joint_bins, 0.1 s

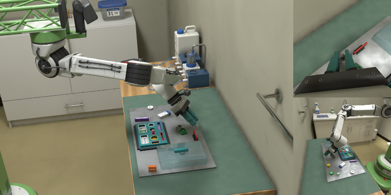R joints 31 89 -116 93 -138 72 109, 917 15 861, 59 -32 -74, -48 -88 0, 21. Torso joints 436. Base. Camera 598 -1555 1861, 6 88 -47, 99 -10 -7

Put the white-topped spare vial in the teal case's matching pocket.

130 131 130 134 130 132 129 50 128 128 128 128
